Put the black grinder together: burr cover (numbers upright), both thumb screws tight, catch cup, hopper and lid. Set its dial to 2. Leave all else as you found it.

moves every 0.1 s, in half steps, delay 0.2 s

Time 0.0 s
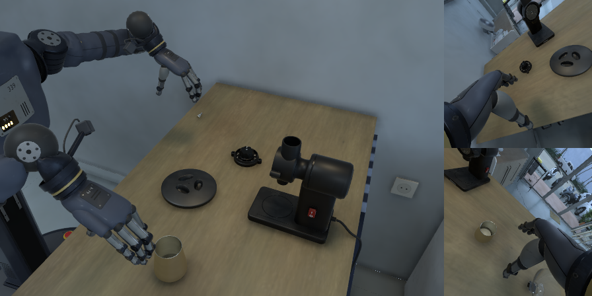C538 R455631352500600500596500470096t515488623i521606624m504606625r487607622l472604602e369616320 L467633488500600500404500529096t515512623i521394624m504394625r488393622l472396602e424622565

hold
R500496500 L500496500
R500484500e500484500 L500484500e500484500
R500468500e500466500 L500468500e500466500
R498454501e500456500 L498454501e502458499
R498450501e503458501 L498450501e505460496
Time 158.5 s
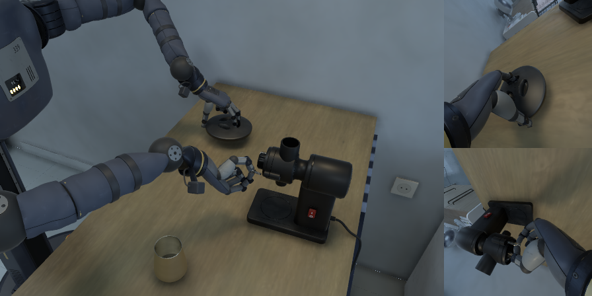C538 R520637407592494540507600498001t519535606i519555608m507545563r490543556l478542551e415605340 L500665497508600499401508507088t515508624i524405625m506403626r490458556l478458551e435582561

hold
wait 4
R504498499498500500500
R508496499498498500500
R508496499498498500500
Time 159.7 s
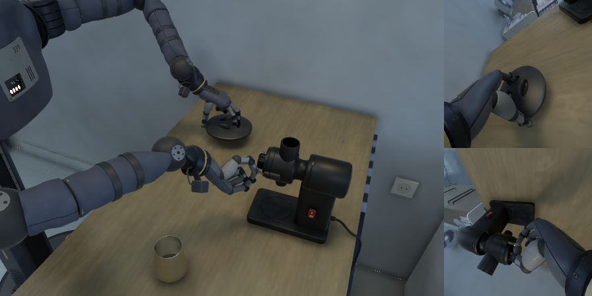C538 R522636407591495541506600497001t518535606i519555608m507545563r490543556l478542551e416604341 L500665497508600499401508507088t515508624i524405625m506403626r490458556l478458551e435582561

Lt499480503i502513501m498508500
hold
hold
hold
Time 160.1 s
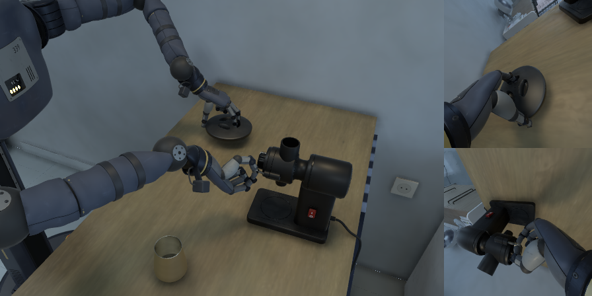C538 R522636407591495541506600497001t518535606i519555608m507545563r490543556l478542551e416604341 L500665497508600499401508507089t514508624i524405625m506403626r490458556l478458551e435582561

hold
R502500502
R502502502
R503502504500498500500
R500500500500492502500 Lt502480503i501512501
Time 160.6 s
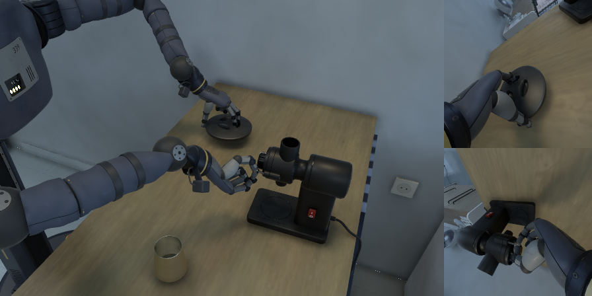C538 R522637407591495540506600497001t518535606i519555608m507545563r490543556l478542551e416604342 L500665497508600499401508507089t513508624i524405626m506403626r490458556l478458551e435582561

R498498498501486506500
R497498494501484508500
R499498494503482508500
R499496494503482506500
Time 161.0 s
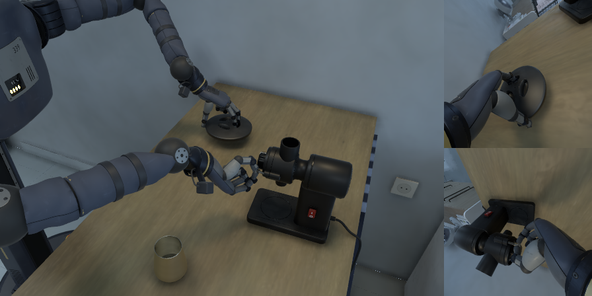C538 R522637407589497545505600498001t518534606i519555608m507545563r490543556l478542551e416602341 L500665497508600499401508507089t514508624i524405625m506403626r490458556l478458551e435582561

R499496492503482506500
R499498492501484508500
R499496494501484508500
R500496498503488504500
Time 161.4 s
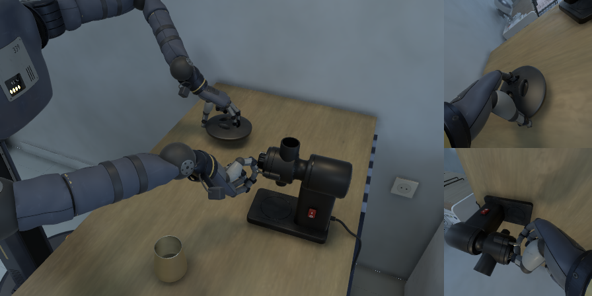C538 R522636407583500556500600500001t518534606i519555608m507545563r490543556l478542551e416597339 L500665497508600499401508507089t514508624i524405625m506403626r490458556l478458551e435582561

R502498500502492502500
hold
hold
hold
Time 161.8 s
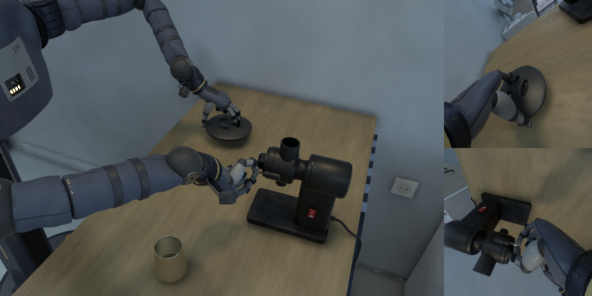C538 R522636406577502564496600501001t518534606i519555608m507545563r490543556l478542551e416597339 L500665497508600499401508507089t514508624i524405625m506403626r490458556l478458551e435582561

R502500500
R506500497
R506500497
R506500497
R506500497
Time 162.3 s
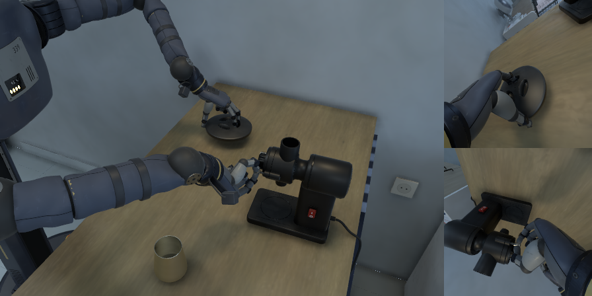C538 R522636406577502564496600501001t518534606i519555608m507545563r490543556l478542551e417597340 L500665497508600499401508507089t514508624i524405625m506403626r490458556l478458551e435582561

R506500497
hold
hold
R502500500t501503499
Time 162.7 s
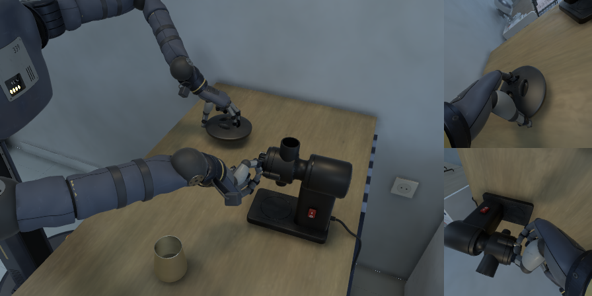C538 R523636405577502564496600501001t518534606i519555608m507545563r490543556l478542551e417598340 L500665497508600499401508507089t514508624i524405625m506403626r490458556l478458551e435582561

hold
Lt502480503i500513501
R500500500t500501500i500499500
Rt500499500i500501500
R498500500t500498500i500502500
Rt500496501i500503500
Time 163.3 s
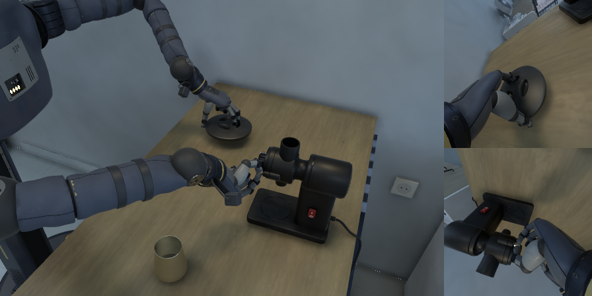C538 R523636405577502564496600501001t518534606i519556608m507545563r490543556l478542551e417598340 L500665497508600499401508507089t515508624i524405625m506404626r490458556l478458551e435582561

Rt500495500i499504499
R498500500t499489500i498513500m500499505r500499502l500499501
R494500499t498489499i498516500m500500506r500498506l500498505
R485500497m500500506r500500505l500499504e494486489
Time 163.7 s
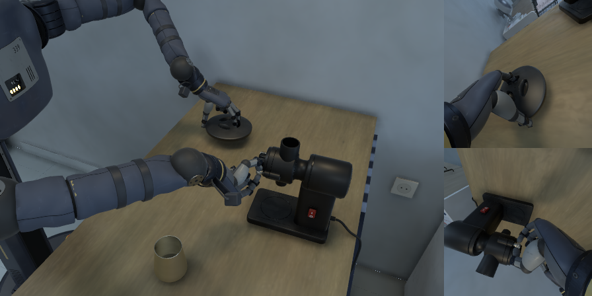C538 R523636405577502564496600501008t518529607i518560607m507545563r490542556l478542551e417598340 L500665497508600499401508507089t515508624i524405625m506404626r490458556l478458551e435582561

R466498494m500500506r500499503l500499503e479486475
R449498489t500499500r500500502l500500502e467486463
R434498485r500500502e458486457 Lt500480503
R434496485m500500502r500500502l501500502e456490459
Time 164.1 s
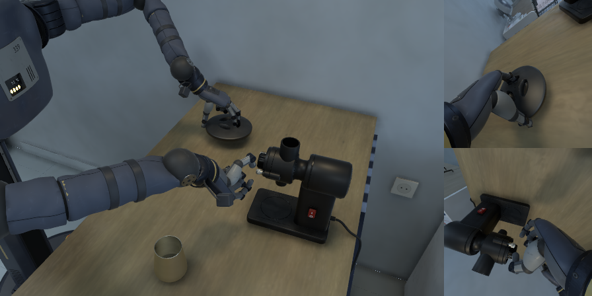C538 R518636404577502564496600501025t516519606i516575608m507544572r490541562l478540556e415596337 L500665497508600499401508507089t515508624i524405625m506404626r490458556l478458551e435582561

R458498493r500500502
R486500499r500500502l501500502
Rr500500502
Rr500499501
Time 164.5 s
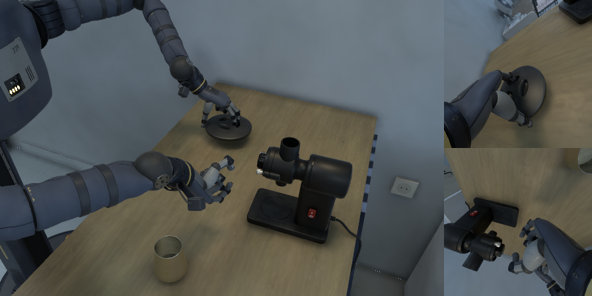C538 R507635402577502564496600501025t516519606i516575608m507544574r490541564l479540558e407594330 L500665496508600499401508507089t515508624i524405625m506404626r490458556l478458551e435582561

hold
R498500500t500498504i499503505
Rt501491513i498513514
Rt501480517i499524516 Lt499480503i501513501
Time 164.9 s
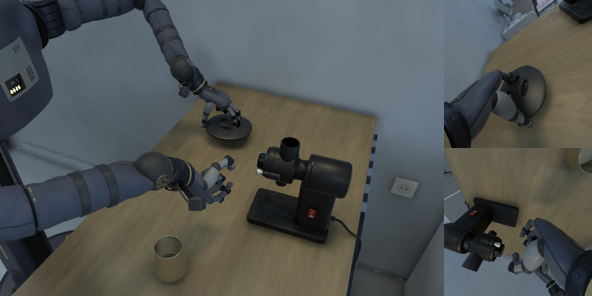C538 R508636402577502564496600501025t516519606i516575608m507544575r490540566l479540559e406594329 L500665497508600499401508507089t515508624i524405625m506404626r490458556l478458551e435582561

Rt498473512i500525509
Rt498479504
Ri501506499
Rt500496499
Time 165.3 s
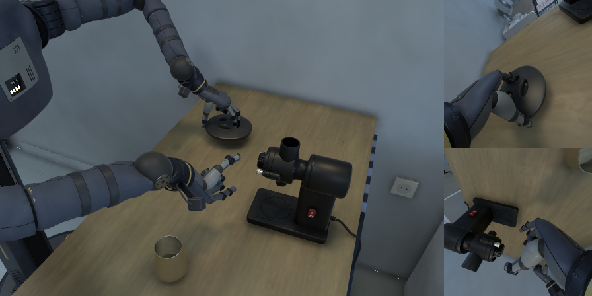C538 R507636402577502564496600501063t516495624i515603624m507544575r490540566l479540559e406594329 L500665497508600499401508507088t514508624i524405625m506403626r490458556l478458551e435582561

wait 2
Re506476501
Re511454502
Re513448506
Re514450508
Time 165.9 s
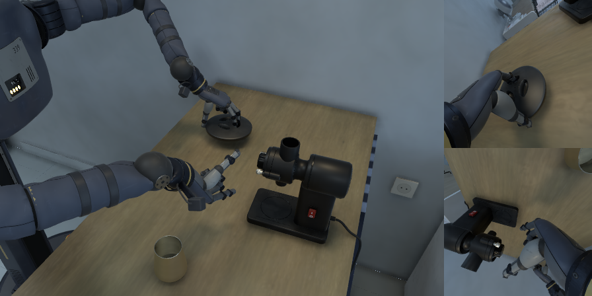C538 R507636402577502564496600501072t515488623i515606624m507544575r490540566l479540559e407592330 L500665496508600499401508507088t514508624i524405625m506403626r490458556l478458551e435582561

Re514448512 Le500500502
Re515452514
Re515452518
Re513460516
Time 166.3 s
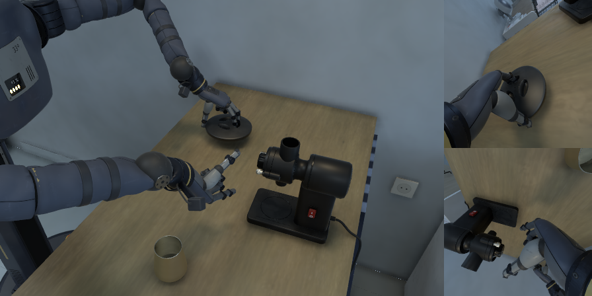C538 R507636402577502564496600501072t515488623i515606624m507544575r490540566l479540559e410581331 L500665497508600499401508507088t514508624i524405625m506403626r490458556l478458551e435582561

Re511462516 Lt501480503
hold
Re508478513
hold
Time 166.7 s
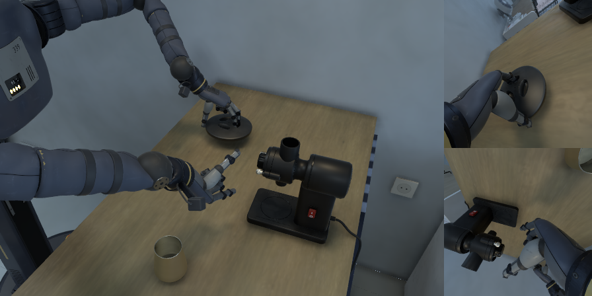C538 R507636402577502564496600501072t515488623i515606624m507544575r490540566l479540559e413571335 L500665497508600499401508507088t514508624i524405625m506403626r490458556l478458551e435582561

Re506480511
hold
R500496502t500502501i500498501e503486508
R490462522506496497500t500510502i500489502e494476501
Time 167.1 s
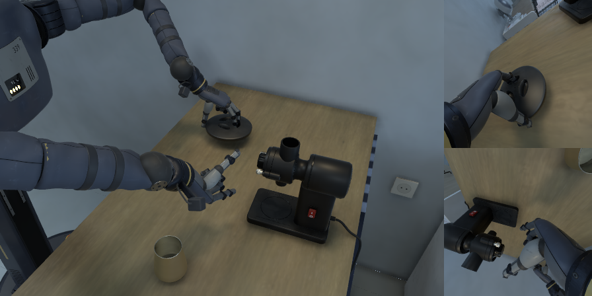C538 R507636402577502564496600501072t515488623i515606624m507544575r490540566l479540559e414567337 L500665497508600499401508507088t514508624i524405625m506403626r490458556l478458551e435582561

R476418547513492492500t500511501
R470392562518492487500t500513501i500488501
R473388566520492484500i500489500
R480390569523494482500i500490500
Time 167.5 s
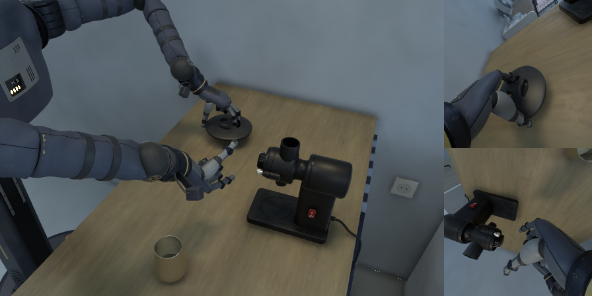C538 R505627407575497566499600506060t515495624i516596626m507544575r490540566l479540559e412562337 L500665496508600499401508507088t514508624i524405625m506403626r490458556l478458551e435582561

R488392569525496479500t499503498i499490499
R498392567526502477500t499507499i499490500 Lt502480503
R508388566526510473500t500510500i500488500
R520392555523524469500t500511500i500488500
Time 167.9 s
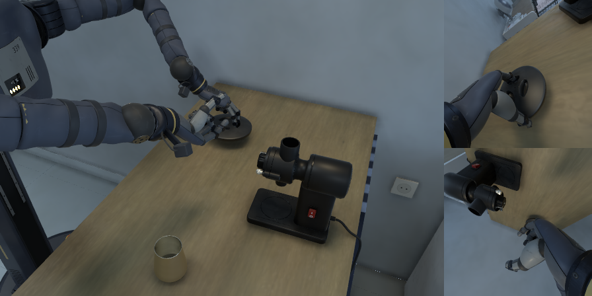C538 R501602422571476567511597522044t515504625i515583626m507544575r490540566l479540559e410556337 L500665497508600499401508507088t514508624i524405625m506403626r490458556l478458551e435582561

R531404539517540469500t500510500i500487500
R539440515506554475500t500509500i500494500e528434601
R541478493493562483500t500510500i500495500e534470589
R536516473481564493500t500511500e536494575
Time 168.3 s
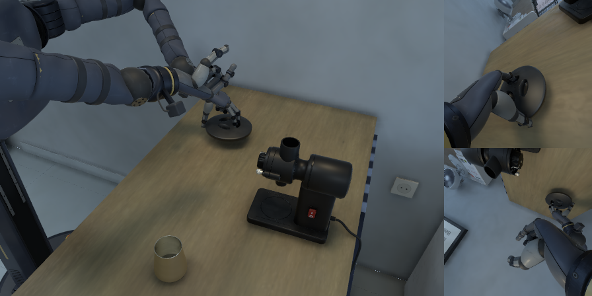C538 R505578433573451548536587533024t515517625i515568626m507544575r490540566l479540559e414542351 L500665496508600499401508507089t515508624i524405625m506404626r490458556l478458551e435582561

R528542463472562503500t501502499i501494499m500500499e538514562
R517560460466558512500t500502500i500499500m499500500e541532550
R510570464462554517500t500503499i500497499e544548539
R502578463459550522500t500511498i501493498m500500498r500500498l500500499e542560533
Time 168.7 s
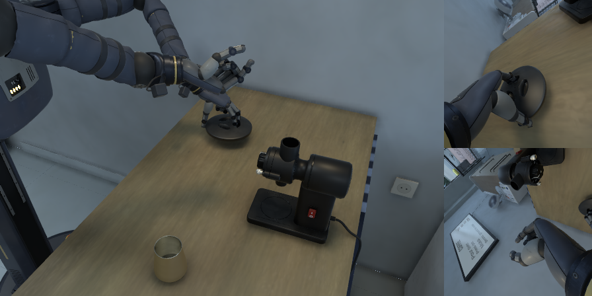C538 R513579428584449519551586502011t515527624i515563625m507544574r490540566l479540559e421539368 L500665497508600499401508507089t515508624i524405625m506404626r490458556l478458551e435582561

R496584464458548526500t500501500i500501500m501500500r500500501l500499500e541576527
R490588465459546530500t500500501r500500501e541588525
R486592468457542534500m500500501e537594524 Lt500480503
R487596470458538536500e531600527
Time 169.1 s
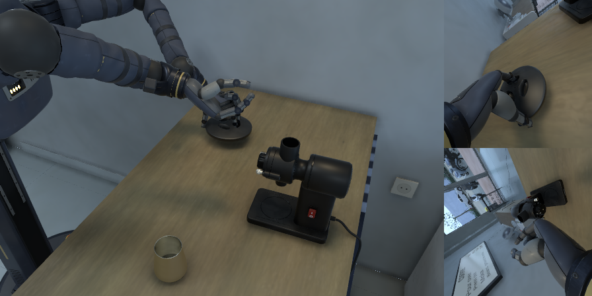C538 R514595419594465498531586459003t515533623i516558624m506544573r490540565l479539559e430551375 L500665497508600499401508507089t515508624i524405625m506404626r490458556l478458551e435582561

R485602472458536538500i500501500e526594544
R491612473460534540500e520590555
R500616478466530537500e511606553 Le502494498
R511588482478520524500e504598536
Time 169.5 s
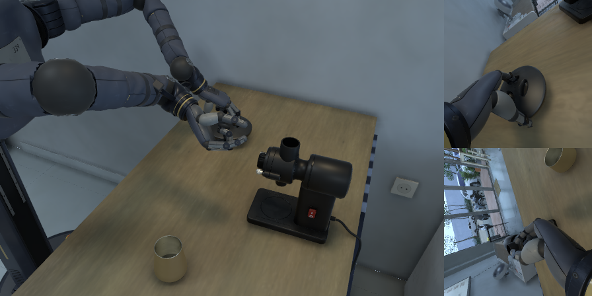C538 R511617412597487478493570429007t515531625i516562625m507544574r490540566l479539559e437571381 L500665496508600499401508507089t515508624i524405625m506403626r490458556l478458551e435582561

R520544484490510512500e499564514
R516510489e498528502
R505502495498500500500
hold
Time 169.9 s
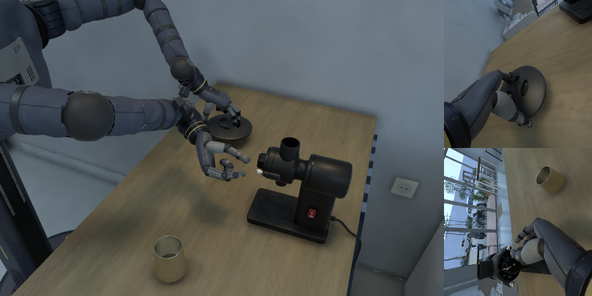C538 R513635407593500464469553421008t515531625i516563625m506544574r490540566l479539559e438590389 L500665497508600499401508507089t515508624i524405625m506403626r490458556l478458551e435581561

hold
hold
R500500500
hold
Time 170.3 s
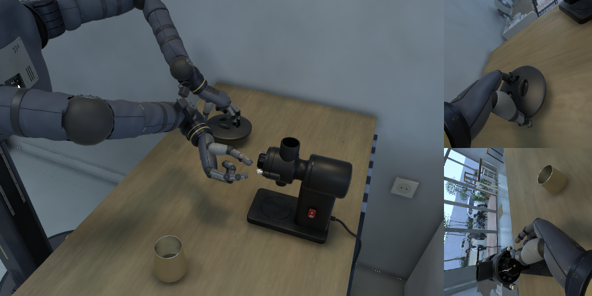C538 R514636406593500464469552421008t515531625i516563625m506544574r490540566l479539559e438591389 L500665497508600499401508507089t515508624i524405625m506403626r490458556l478458551e435581561

hold
R509500496502500500500
R521500492e498510498
R527500489e498518500 Lt499480503
R525500490500498500500e498514498
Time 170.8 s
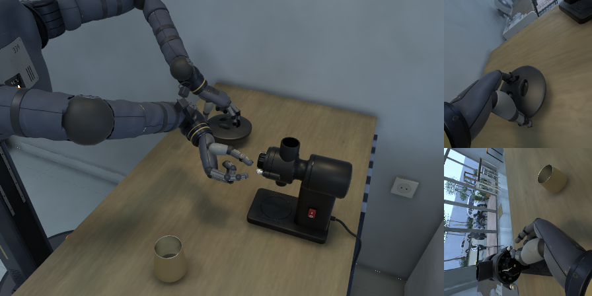C538 R515636406593500464469553421008t515531625i516563625m506544574r490540566l479539559e438591389 L500665497508600499401508507089t515508624i524405625m506403626r490458556l478458551e435581561

R513500494
R504498497
R500500500
hold
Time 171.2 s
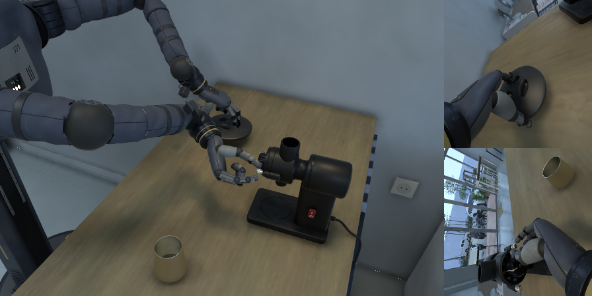C538 R520636404593500464470553421007t515531625i516563625m506544574r490540566l479539559e438594389 L500665497508600499401508507088t514508624i524405625m506403626r490458556l478458551e436581561

Rt500505500i500497501
Rt500506500
R498498500498500500500i500495500e500506500
Rt500501500i501493500e497514494
R500500498508500497500 Lt501480503
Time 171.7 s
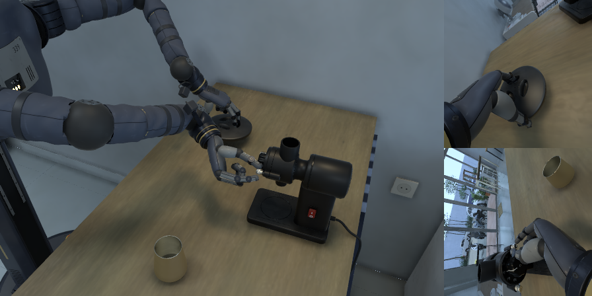C538 R520636404594500465470553421003t515534625i516561626m506544574r490540566l479539559e438594389 L500665497508600499401508507088t514508624i524405625m506403626r490458556l478458551e436581561

R500500498538500485500t500506498i501494498r500500499
R500500498570500473500t500511496i501492496m500500497r500500497l500501498
R500500498586500468500t501515495i501489495l501500497
R498502500588500468500t503513496i502489496m500500497r500500497l501501497
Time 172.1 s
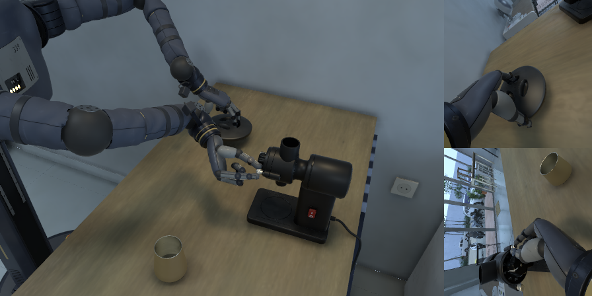C538 R520636404593500464472563427001t515534625i516557627m506544574r490540566l479539559e437595385 L500665497508600499401508507088t514508624i524405625m506403626r490458556l478458551e436581561

R498502500585500466500i502490496m500500497r500500497l501501498
R498502500585500467500m500500497r500500497l501500498
R498502500587498466500m500500497r500500497l500500498
R498502500587498466500 Lt502480503
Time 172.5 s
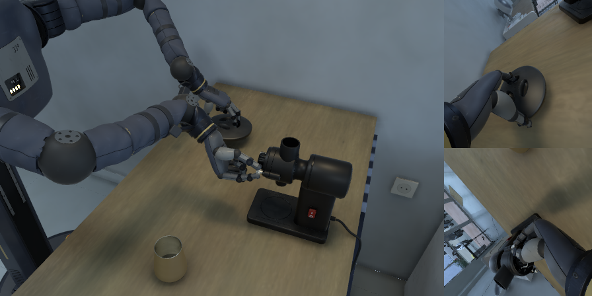C538 R520636404593500464493598481000t514536624i516557625m506544570r490540562l479540556e433598368 L500665497508600499401508507088t514508624i524405625m506403626r490458556l478458551e436581561

R498502500585500467500m500500497r500501497l500500498
R498504500580500470500
R498504500551498481500t504512496m500500497l500501498
Rm500500497r499501498
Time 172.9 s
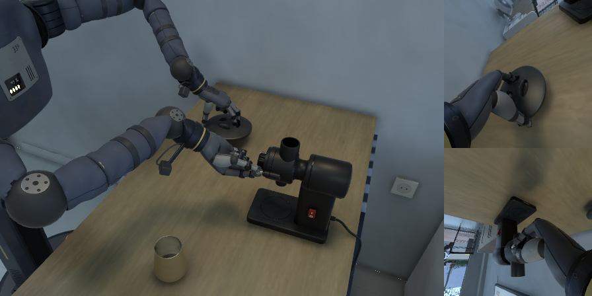C538 R520635404593500464517588544000t514536624i516557625m507544567r490540559l479540554e423609353 L500665496508600499401508507089t515508624i524405625m506403626r490458556l478458551e436581561

hold
hold
R498502502502500498500t502506498i500495498
R498502502498500500500t500501500i500501500m500500501r501500501
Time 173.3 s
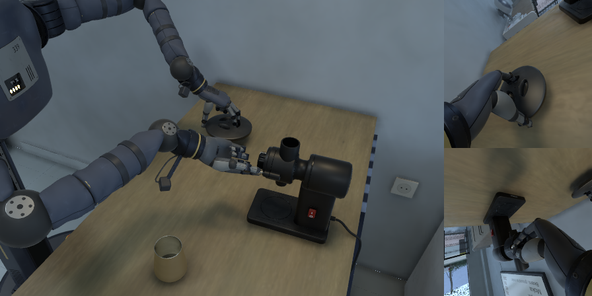C538 R520635404593501464524574563000t514536624i516557625m507544564r490541557l478541552e418614350 L500665497508600499401508507089t515508624i524405625m506403626r490458556l478458551e436581561

R499502504466500514500t500499500i500502500
R501502504430500527500t500498500i500503500
R501502504415500534500t501497500i500504500
R500500502413500534500t500498499i500503500
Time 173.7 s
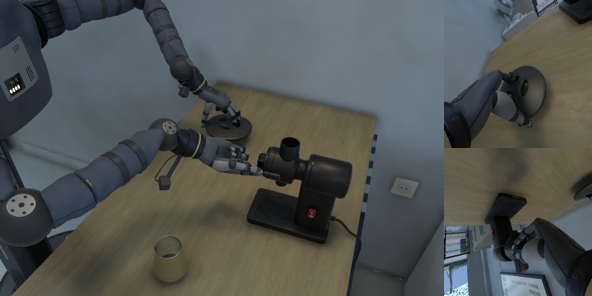C538 R520636404593500464521580556002t514534625i516559625m507544564r491541557l478541552e420612351 L500665496508600499401508507089t515508624i524405625m506403626r490458556l478458551e436581561

R500500500411500534500
R500500498411500536500
R498498498411502536500t500499500i499500500m500499503r499499502l500500502
R498498498411502534500m500499505r499499504l500499503
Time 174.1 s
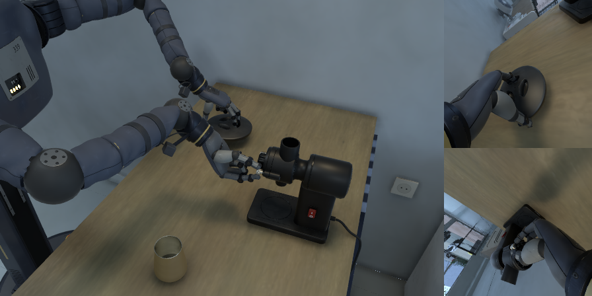C538 R520636405594499465499600495006t514532624i516562625m507544564r491541557l479541552e431601364 L500665497508600499401508507089t515508624i524405625m506403626r490458556l478458551e436581561

R500498500413502534500m500500504
R500498498418502531500m500500502r500501504l501499505
R500498498449502519500m500500502r500501504
R500500500481500507500r500500504l500499504
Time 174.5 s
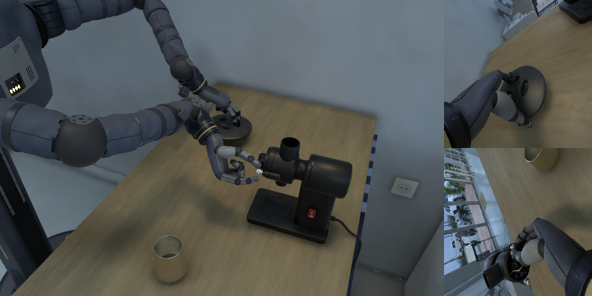C538 R520636405594500465476573436007t514531624i515562625m507543568r490540561l478540554e436596382 L500665497508600499401508507089t515508624i524405625m506404626r490458556l478458551e436581561

Rm500500502r500500502l500500502
Rt499499501m499500502r500499501l500500501
R500500500t499502501i500496500m499500504r500500501
R500498500498500500500t499504500e500508500 Lt500480503
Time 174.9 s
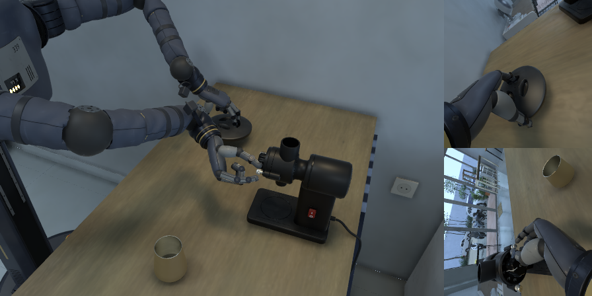C538 R520636404594500465470553421006t516531624i515562625m507543570r490541565l479539559e437596388 L500665496508600499401508507089t515508624i524405625m506403626r490458556l478458551e436581561

R500496498t499505500i500495500e500512498
Rt500505500i501495500e499512496
R500498498508500497500t500499500i500497500
R498500498538500485500t501504498i501496498
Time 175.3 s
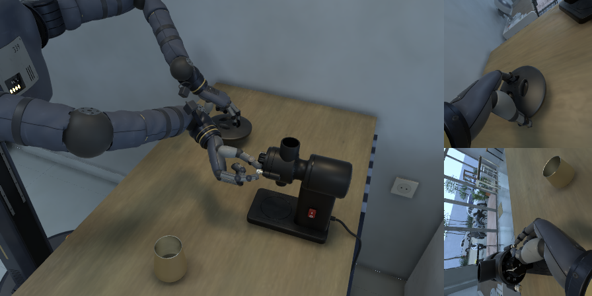C538 R520636404594500465470553421002t515534624i516559626m506543574r490540566l479539559e437598388 L500665497508600499401508507088t515508624i524405625m506403626r490458556l478458551e436581561

R500500500568500474500t501509497i501492497m500500497r500500497l500500498
R500500500584500469500t501512496i502489496l501500497
R498502500588500468500m500500497r500500497
R498502500587500466500m500500497r500500497l501501497
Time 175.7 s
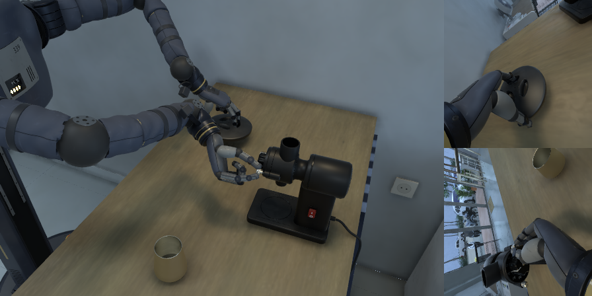C538 R520636404593500464476575438000t515535624i516557625m506543574r490541565l479539559e436599381 L500665497508600499401508507088t515508624i524405625m506403626r490458556l478458551e435581561

R500502500585500466500t502511497m500500497r500500497
R500502500585498467500m500500497r500500497l500500498
R498502500585498467500m500500497r500500497l500500498
R498502500585500466500
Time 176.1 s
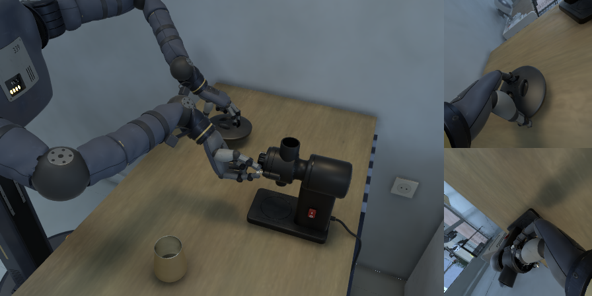C538 R520636404593500464499600498000t514535624i516556625m506543570r490540561l479540555e430605364 L500665497508600499401508507088t515508624i524405625m506403626r490458556l478458551e435581561

R500502500580500470500t503512496m500500497r500501497l500501498
R498502500549498479500
R498502500517498491500m500500497l500501498
hold
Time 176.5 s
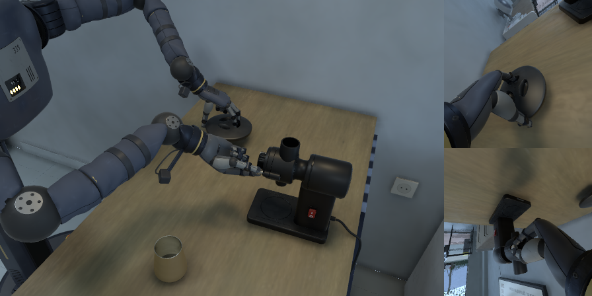C538 R520636405593501464522579557000t514535624i516556625m506544566r490541558l479540553e419616352 L500665497508600499401508507088t515508624i524405625m506403626r490458556l478458551e435581561

Rt503511497m500501498r499501499l500501499
hold
hold
R500502500502500500500t502506498i501495498
R500500502498500502500t500500499i500501500m500499500r501500500
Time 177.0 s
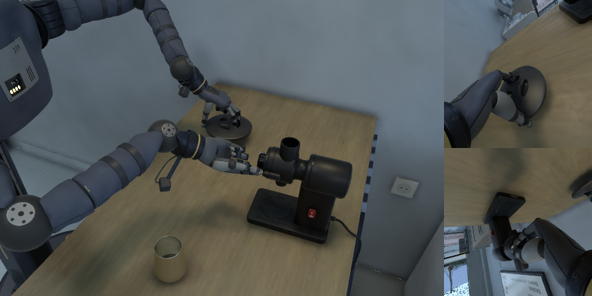C538 R520636405593500464524574563000t514535624i516557625m506545563r490542556l478542551e417618351 L500665497508600499401508507088t515508624i524405625m506403626r490458556l478458551e435581561

R500500502466500514500t500499500i500502500
R500500502432500526500t500498500i499503500
R500500502416500531500t500497500i499504500
R500500502413500534500
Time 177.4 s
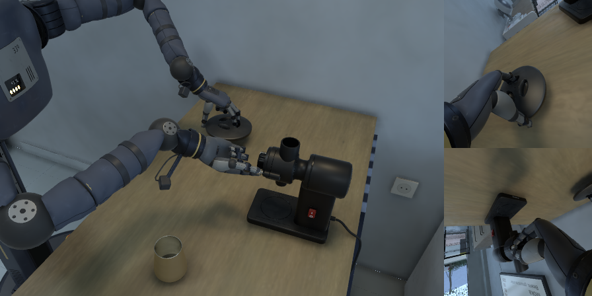C538 R520636405593500464521581555002t514533624i516558625m506544563r490542556l478542551e419616352 L500665496508600499401508507088t515508624i524405625m506403626r490458556l478458551e436581561

R500500500411500534500i500502500
R500498500411502534500
R500498500413502534500t501500500i500501500m500500504r500498503l501498502
R500498500413502534500r499498506l501497504
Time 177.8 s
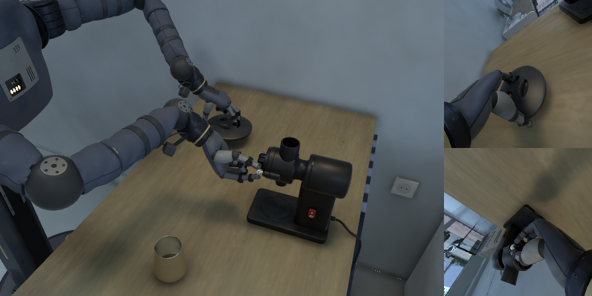C538 R520636405594500465499600495007t514531624i516561625m506544563r491542556l478542551e430604364 L500665497508600499401508507088t515508624i524405625m506403626r490458556l478458551e435581561

R498498498413502534500m500500508l500499504
R498498500418502533500r500500503l500499503
R500496500449502519500r500500502e502508544
Rm500500502r500500502l500500502
